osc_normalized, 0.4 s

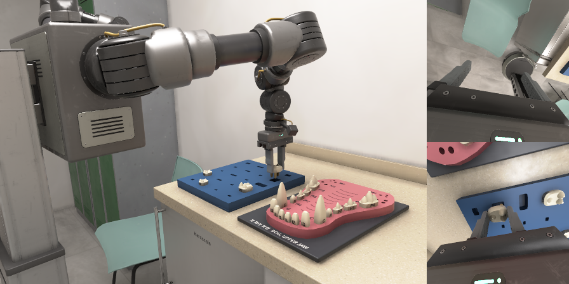R 559 -202 70, 0 0 -100, -100 5 0, 39. L 414 457 268, 0 0 -100, 0 -100 0, 110. Base. Camera -233 -853 400, 62 75 -23, 76 -65 -5

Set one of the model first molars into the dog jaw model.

[0.035, -0.306, 0.185, 0.000, -0.004, 0.417, 0.47, 0.000, 0.000, 0.000, 0.000, 0.000, 0.000, -1.00, 0.000, 0.000, 0.000]
